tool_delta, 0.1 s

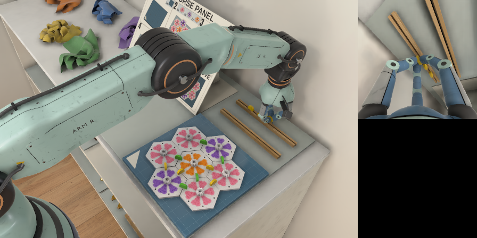R 276 719 683, 9 99 8, -91 5 41, 4, tips 0 -8 146, 12 7 147, -7 3 146. Base. Camera 776, 0 73 68, 100 1 0

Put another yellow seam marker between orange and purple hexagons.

R523515477500501522496t500503498i493496497m505497497 B500500500
